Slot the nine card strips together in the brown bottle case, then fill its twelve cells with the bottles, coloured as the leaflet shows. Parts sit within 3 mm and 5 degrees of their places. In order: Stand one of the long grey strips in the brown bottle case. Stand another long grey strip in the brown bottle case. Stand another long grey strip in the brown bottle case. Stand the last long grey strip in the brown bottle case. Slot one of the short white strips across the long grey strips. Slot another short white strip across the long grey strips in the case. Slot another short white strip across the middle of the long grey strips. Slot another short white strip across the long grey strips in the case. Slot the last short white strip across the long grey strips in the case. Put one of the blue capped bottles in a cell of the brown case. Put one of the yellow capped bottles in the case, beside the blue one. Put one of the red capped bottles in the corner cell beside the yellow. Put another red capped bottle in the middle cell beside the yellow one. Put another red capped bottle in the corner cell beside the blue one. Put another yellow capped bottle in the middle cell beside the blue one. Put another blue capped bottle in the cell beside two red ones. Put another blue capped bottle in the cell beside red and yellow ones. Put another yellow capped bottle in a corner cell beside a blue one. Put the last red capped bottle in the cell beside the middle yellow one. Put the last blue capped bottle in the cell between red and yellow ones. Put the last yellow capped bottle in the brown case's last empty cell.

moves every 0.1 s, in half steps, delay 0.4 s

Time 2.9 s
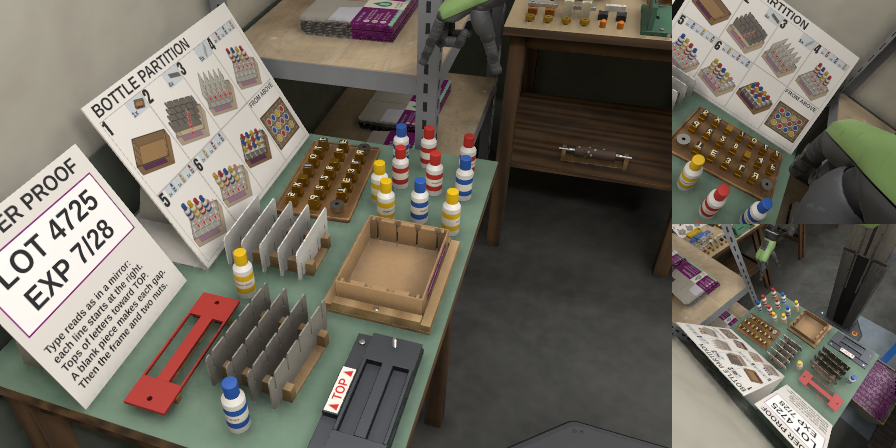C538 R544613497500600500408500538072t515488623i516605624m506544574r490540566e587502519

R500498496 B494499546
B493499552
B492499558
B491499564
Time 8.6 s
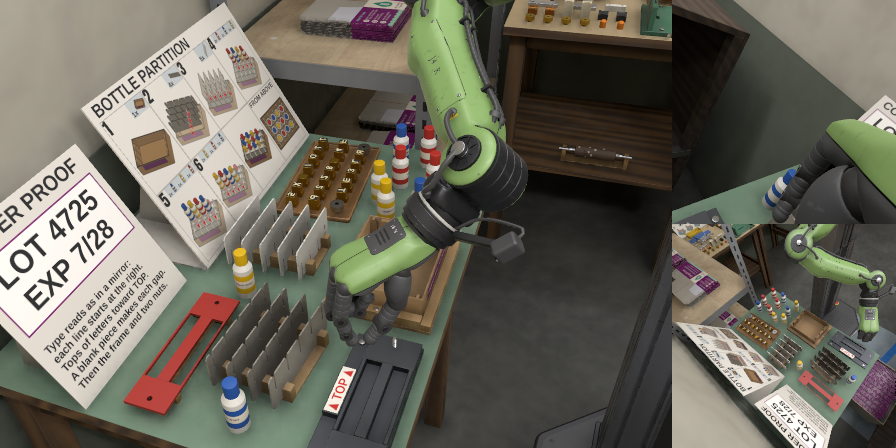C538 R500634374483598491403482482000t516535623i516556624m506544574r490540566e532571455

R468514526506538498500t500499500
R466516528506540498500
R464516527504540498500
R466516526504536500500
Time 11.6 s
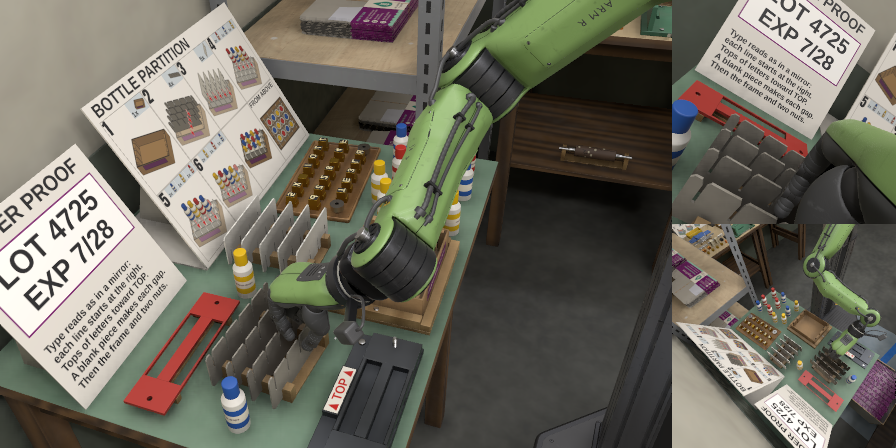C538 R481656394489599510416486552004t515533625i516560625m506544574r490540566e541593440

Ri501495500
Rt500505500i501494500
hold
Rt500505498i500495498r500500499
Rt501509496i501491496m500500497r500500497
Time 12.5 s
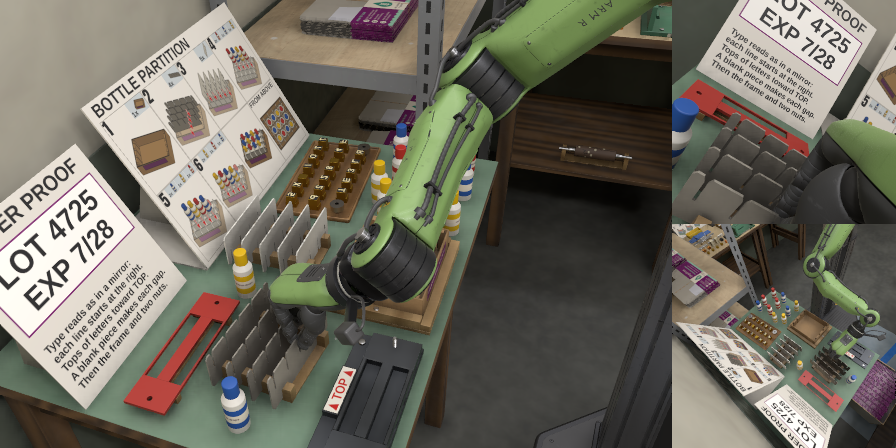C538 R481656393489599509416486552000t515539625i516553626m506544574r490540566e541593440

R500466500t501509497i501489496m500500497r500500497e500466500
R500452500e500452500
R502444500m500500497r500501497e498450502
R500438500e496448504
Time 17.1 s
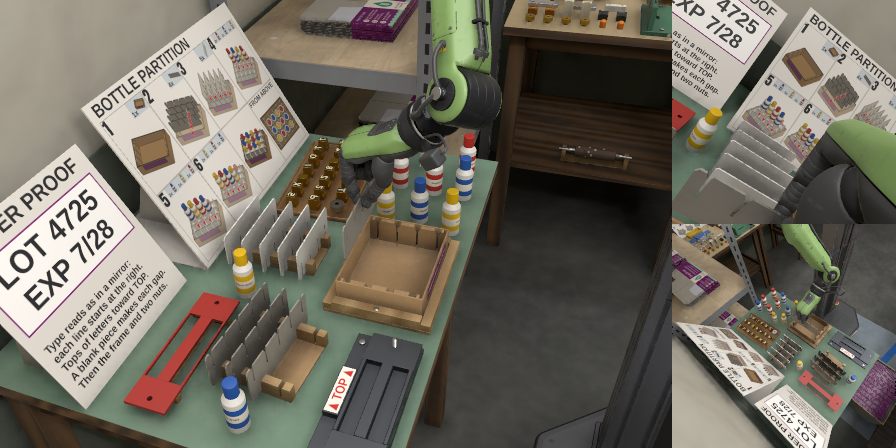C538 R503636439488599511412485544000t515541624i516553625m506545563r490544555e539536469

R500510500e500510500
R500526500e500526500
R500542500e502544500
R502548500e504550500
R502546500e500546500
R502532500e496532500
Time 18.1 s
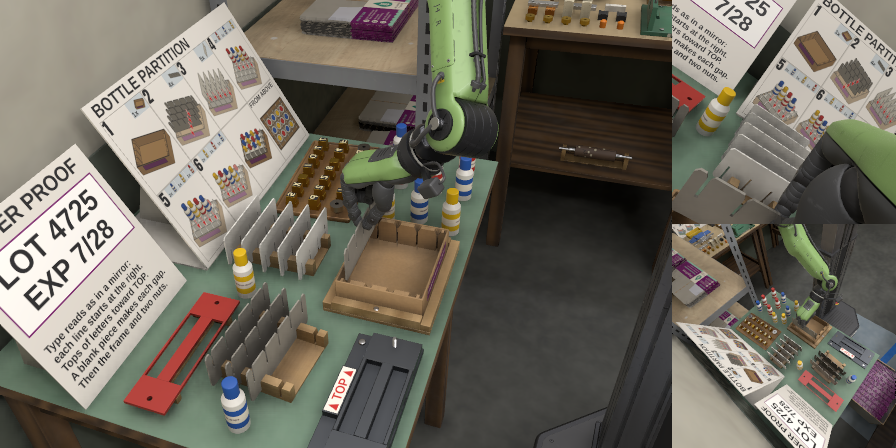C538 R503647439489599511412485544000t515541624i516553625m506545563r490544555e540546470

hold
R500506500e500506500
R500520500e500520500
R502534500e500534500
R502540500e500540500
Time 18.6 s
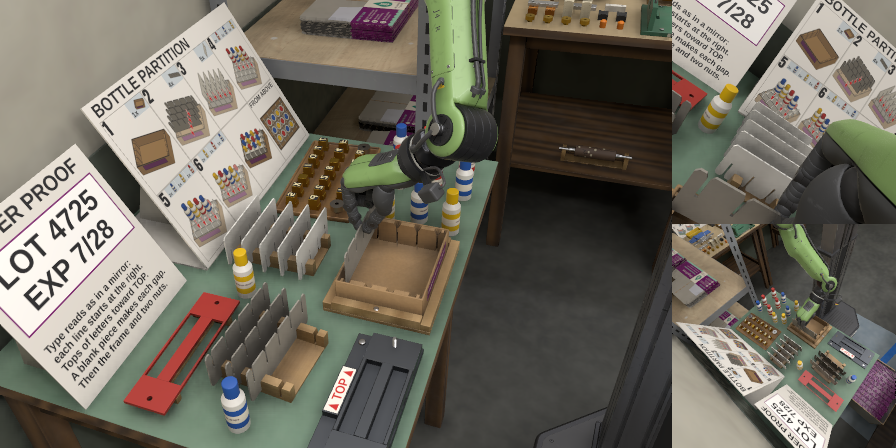C538 R503648439488599511412485544000t515541624i516553625m506545563r490544555e539547470

R500530500e498530500
R500514498e500516500
hold
hold
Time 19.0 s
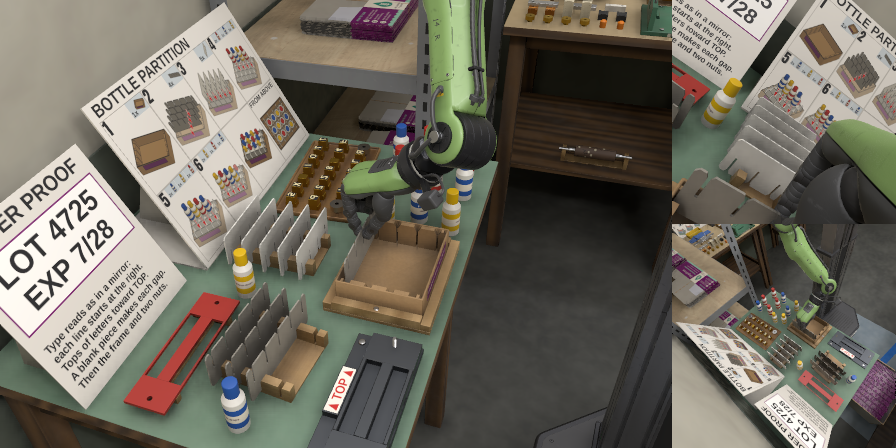C538 R503651439488599511412485544000t515541624i516553625m506545563r490544555e540551470

hold
Rt503509497i502490496
Rt501504498i501495498
Rt500499500i500501500
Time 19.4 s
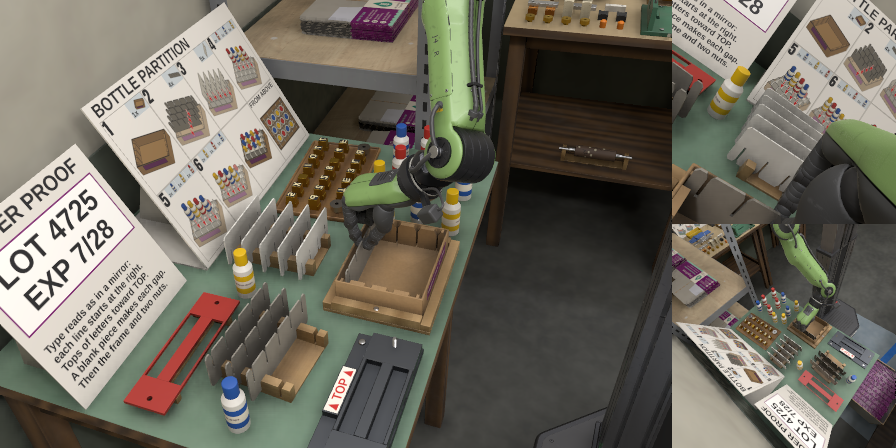C538 R503655439488599511412485544000t515541624i516553625m506545563r490544555e539555470

Rt499498500i499502500
Rt499497500i499503500
Rt500496500i500504500
Rt500495500i499505500m500499503r500499503
Rr500499505
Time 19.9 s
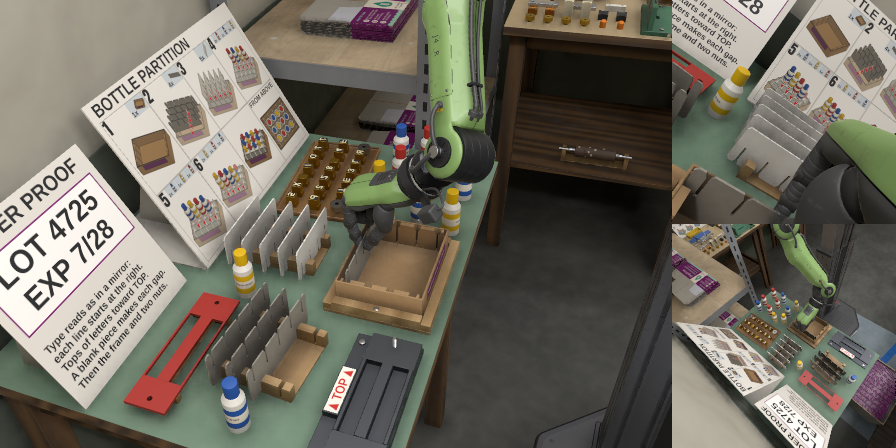C538 R503655439488599511412485544000t515540624i517553625m506545563r490544555e540555470

Rm500499507r500499505
Rm500500504r500499505
Ri500501500r500499505
Rm500500502r500499504
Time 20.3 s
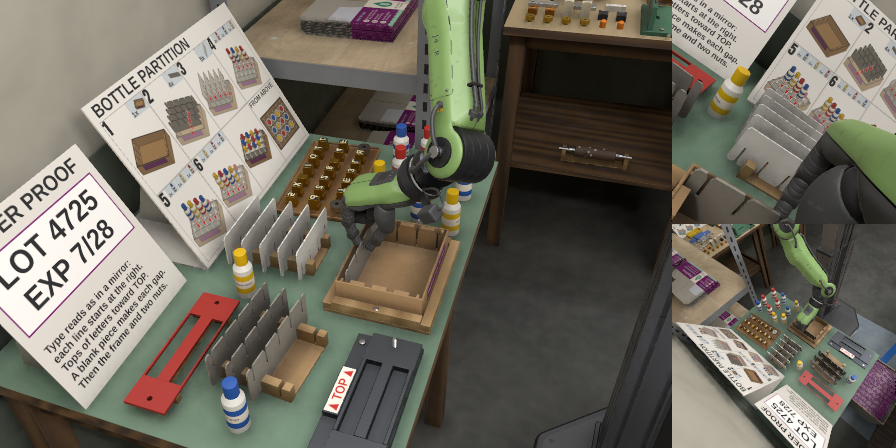C538 R503655439488599511412485544000t515536624i516557625m506545563r490543556e540555470

Rm500500502r500499503
Rm500500502r500499502
R496486498502498502500m500500502
R491464491506494506500m500500502
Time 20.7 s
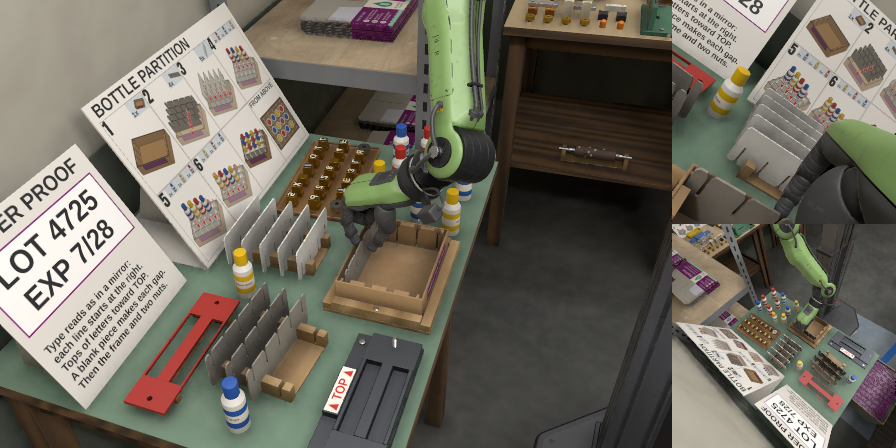C538 R503655439488599511412485544003t515534624i516560625m506544569r490542563e540555470

R474456474509490511500m500500502
R453460452513488513500m500500502
R434474439515492511500
R425486434513498509500
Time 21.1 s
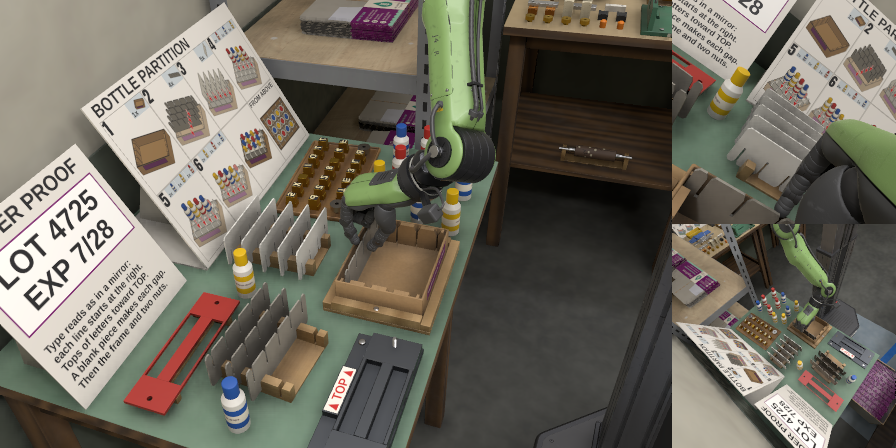C538 R503655439488599511411484544003t515534624i516560625m506544571r490540566e539554469

R423496434512506505500
R422498436510510501500
R424500436508514497500
R426500438506516494500
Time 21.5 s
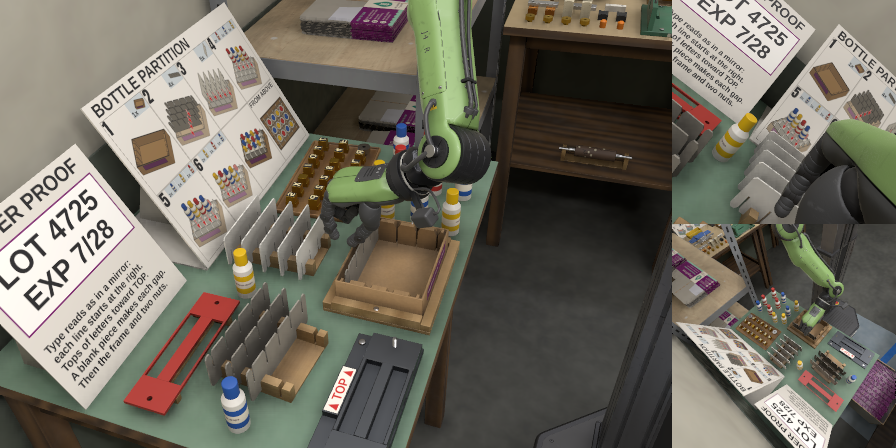C538 R494647431479596518410474536003t515534624i516560625m506544574r490540566e534554465

R428500443505516490500
R430498445503516488500
R436498449499514488500
R445498458497508490500
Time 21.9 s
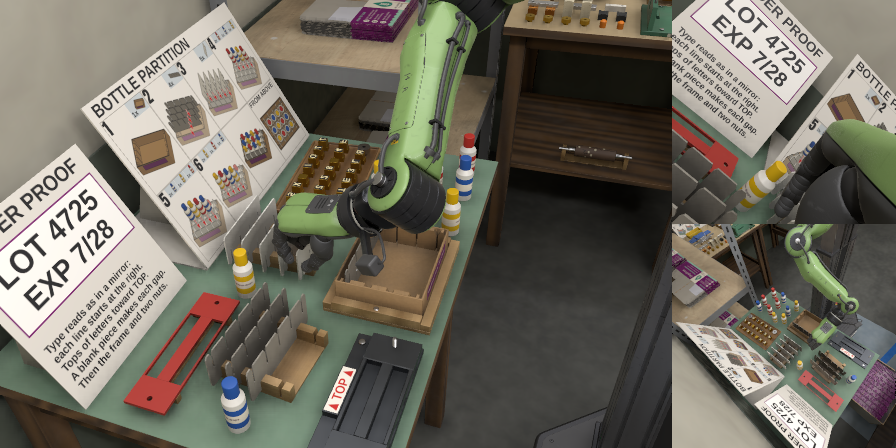C538 R479647418480594527413471539003t515534624i516560625m506544574r490540566e537573455

R464500473496504494500
R485500489
hold
hold
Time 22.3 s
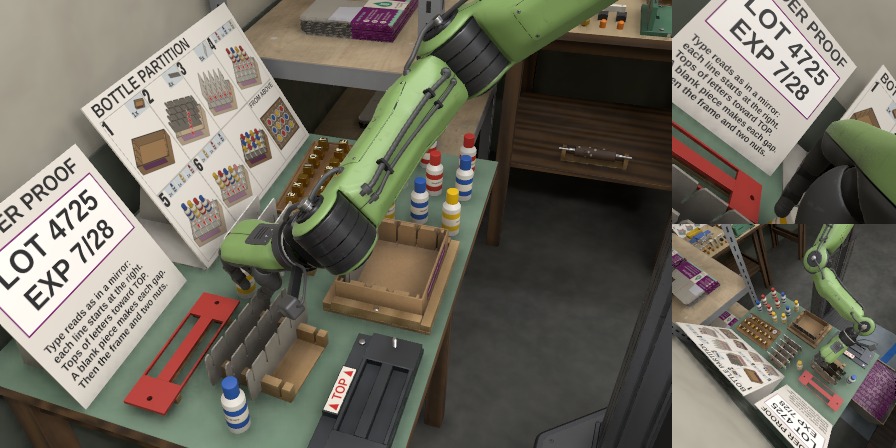C538 R465647406492595530416478549003t515534624i516560625m506544574r490540566e535584435

R500502500
R500514500498500498500
R500530500496498498500
R500536502494498498500
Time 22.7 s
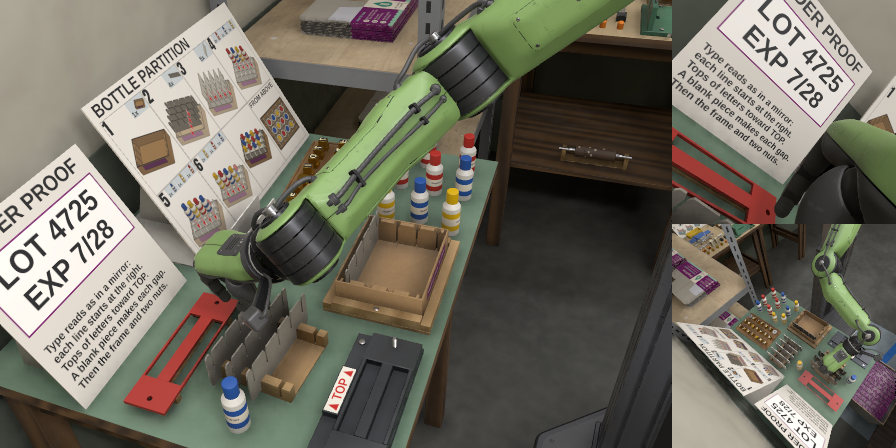C538 R461647403496596528416481551003t515534624i516560625m506544574r490540566e533584429

R500534502494498498500
R500528500496500498500
R500520500496500498500
R500510500498500500500
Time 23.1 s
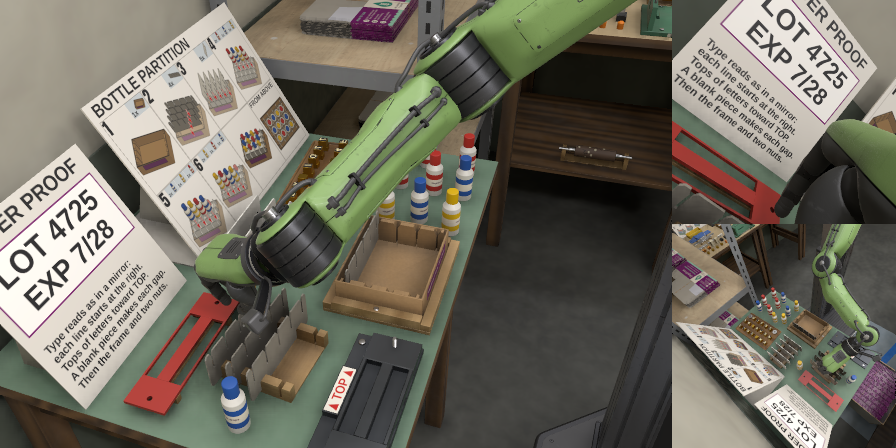C538 R460650403497596527415483550003t515534624i516560625m506544574r490540566e534585428

hold
hold
Rt500503500i500497500
Ri500496500
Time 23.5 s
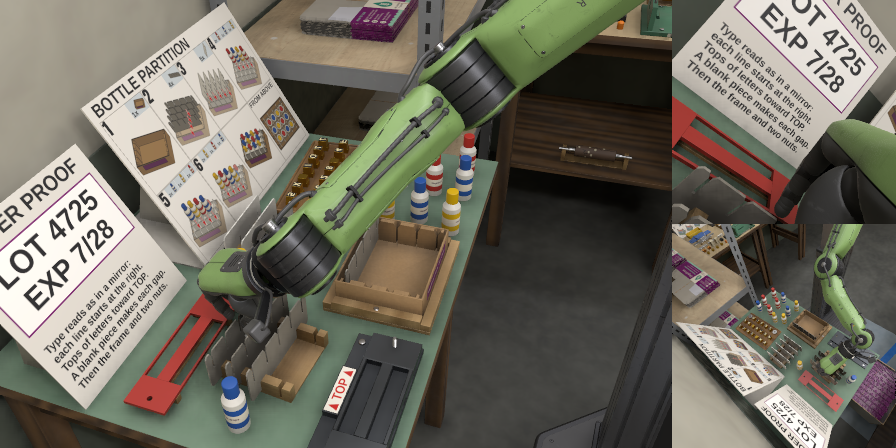C538 R460656403498597524415486551003t515534624i516560625m506544574r490540566e535587426

Rt500504500i500496500
Rt500503500i500495500
Rt500503500i500495500
Rt500503500i501495500
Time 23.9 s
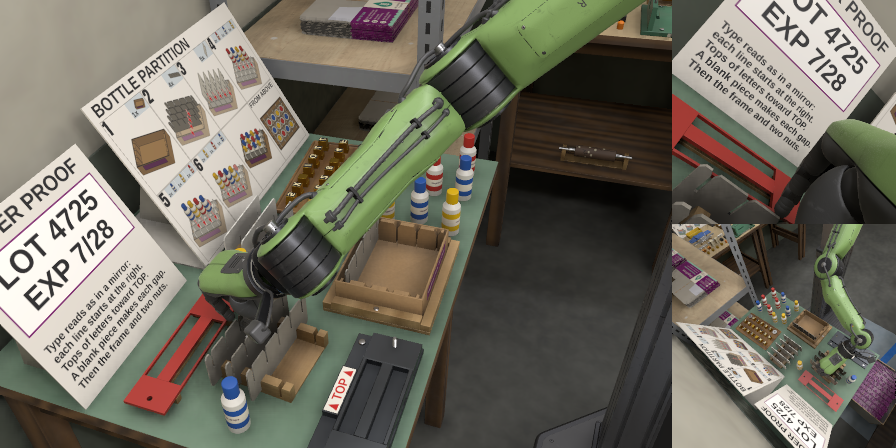C538 R460656403498597524415486550003t515534624i516560625m506544574r490540566e535587427

Rt500503501i501496500
Rt500501500
Rt501505498i501493497m500500499r500500499
Rt501509496i501490496m500500497r500500497
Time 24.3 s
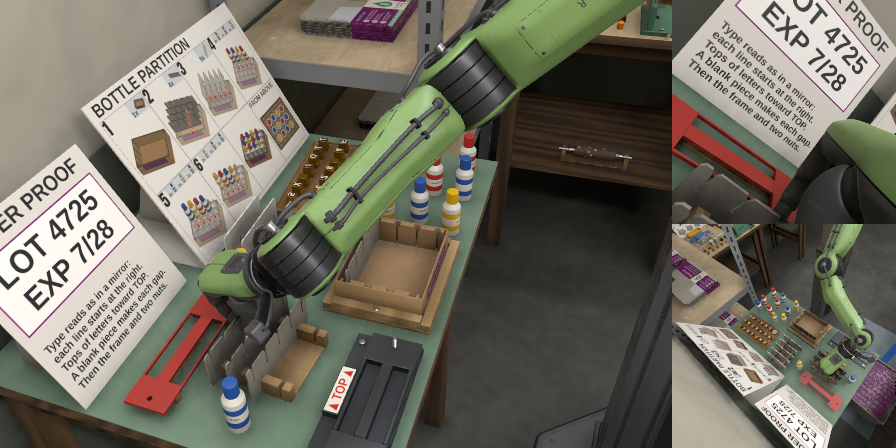C538 R460656403498597524415486550000t515538624i516555626m506544574r490540566e535587427

Rt501512495i501490496
Rt502513495i501493497m500500497r500500497
R502492500t502512496i501494497m500500497r500500497e500492500
R502476500i501494497m500500497e500476500
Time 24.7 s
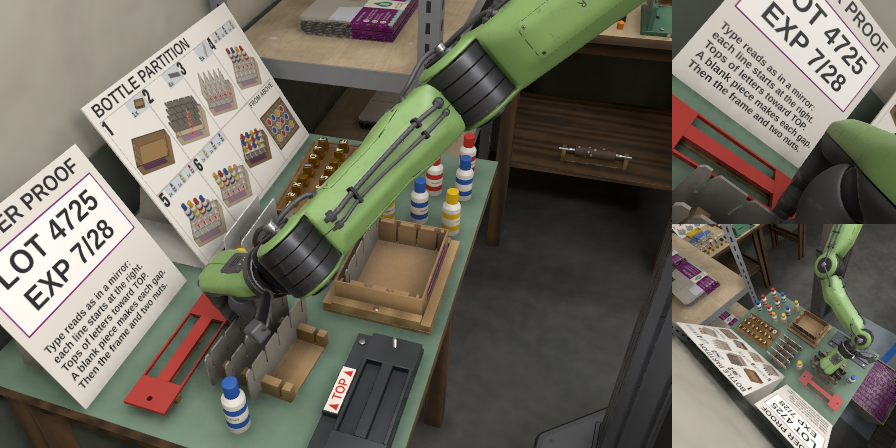C538 R460656403498597524415486550000t515538625i517552626m506544574r490540566e535587427

R500456500i501494497m500500497r500500497e500460500
R500444500e498450502
R500438500i501495497m500500497r500501497e498448504
R502444500e498450504
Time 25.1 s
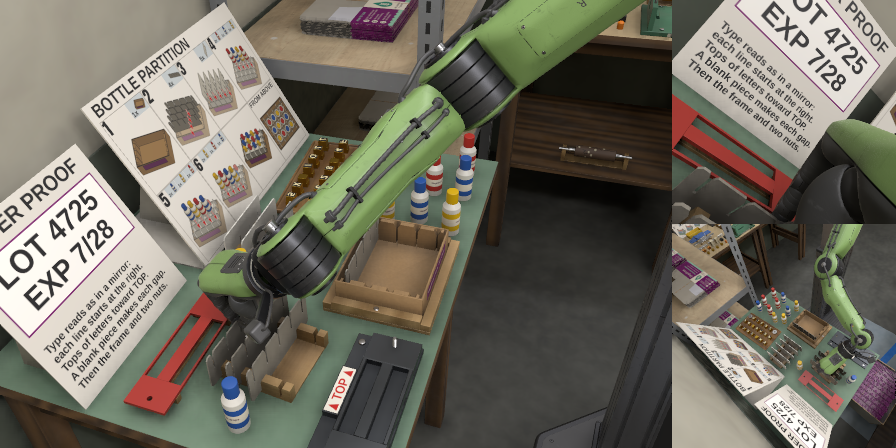C538 R460656403498597524415486551000t515538624i517549625m506544570r490541562e535587427

R500450502e500452502
R500456502m500500497r500501498e500454498
R500466500e502458496
R502482500e502476496
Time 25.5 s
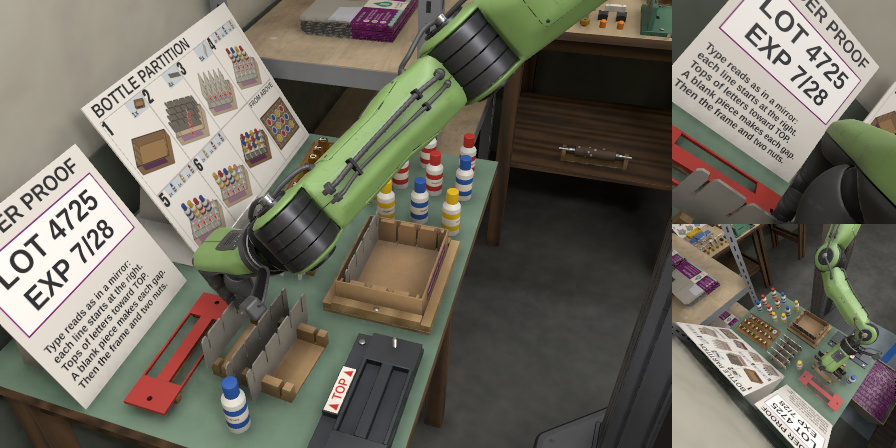C538 R460645403497597524415485550000t515537624i517549625m506544567r490541559e535577427

hold
hold
hold
hold
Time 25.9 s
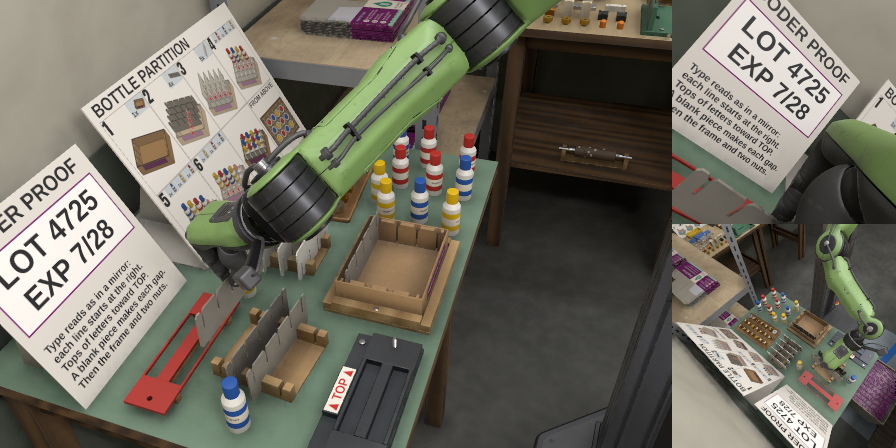C538 R460636403498597524415486550000t515537624i517549625m507544563r490542557e535568427

R519496509502500502500
R539496521504498506500
R561496537505496508500
R577494548505492508500
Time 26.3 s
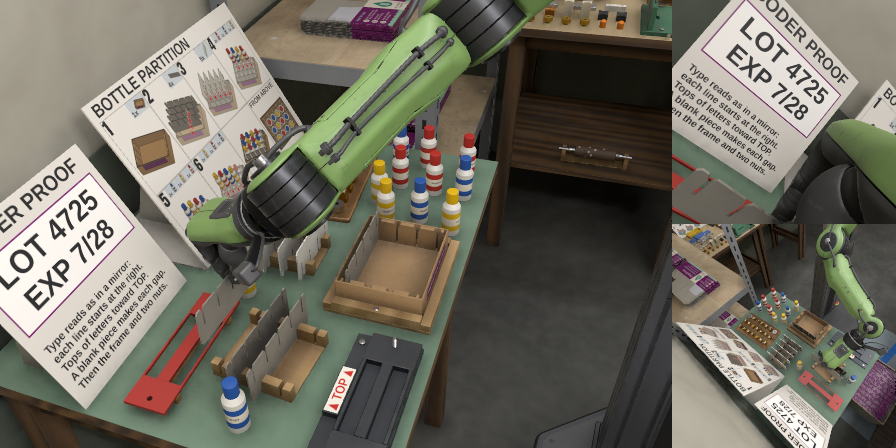C538 R460636403498597524415486551000t515537624i517549625m507544563r490542556e535567427

R588494555504490506500
R596494559502488504500t503513496i501495498m500501500r500501499
R598494561500488502500
R598494563500490500500
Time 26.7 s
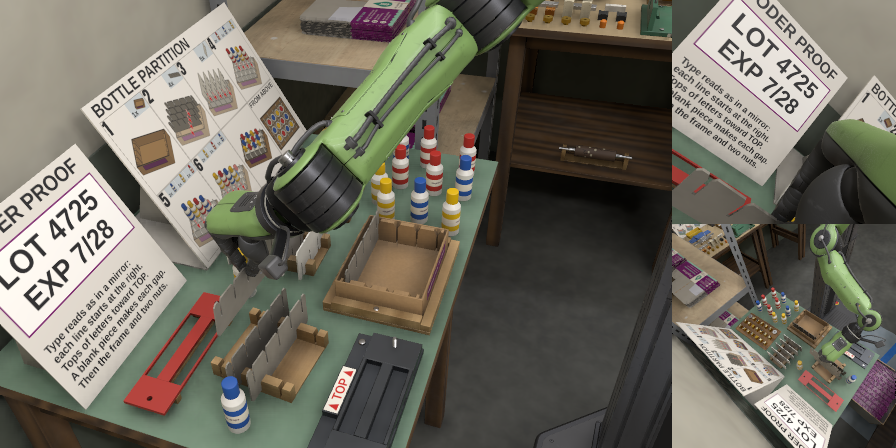C538 R467635407494597526415482549000t515538624i517549625m507544563r490542556e537566435

R598496563498494496500
R594498561498500494500
R584508554498506494500
R569518547497510492500
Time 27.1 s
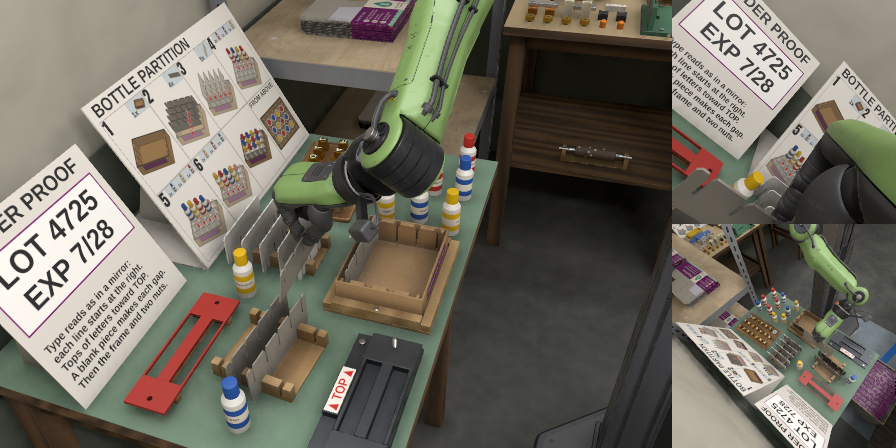C538 R485633419488596526412477541000t515538624i517549625m507545563r490543555e542557455

R546532533497508492500
R523538518497504492500
R510530507496502494500
hold
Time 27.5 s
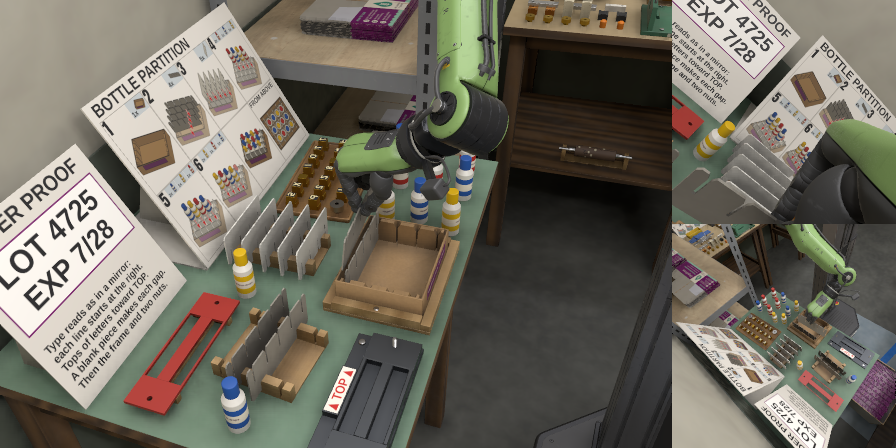C538 R504633432490596525411480540000t515538624i517549625m507545563r490543555e544546467

hold
hold
R500502500502500500500
R500504500502500498500
